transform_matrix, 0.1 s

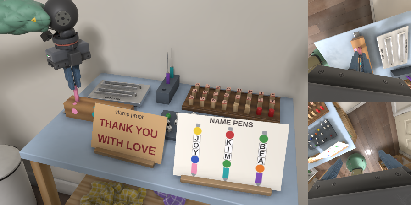R 717 -254 328, 0 0 -100, 0 -100 0, 110. L 711 452 110, 0 0 -100, 95 -30 0, 10. Camera 154 -184 553, 71 46 -54, 52 -85 -3
right matrix: 1.000 0.000 -0.002 0.717 0.000 -1.000 -0.002 -0.254 -0.002 0.002 -1.000 0.328; gripper: 0.110
left matrix: 0.299 0.954 -0.001 0.711 0.954 -0.299 0.003 0.452 0.003 -0.002 -1.000 0.110; gripper: 0.010

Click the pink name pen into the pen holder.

right matrix: 1.000 0.000 -0.001 0.717 0.000 -1.000 -0.001 -0.254 -0.001 0.001 -1.000 0.328
left matrix: 0.300 0.954 -0.001 0.711 0.954 -0.300 0.001 0.453 0.001 -0.002 -1.000 0.094; gripper: 0.000
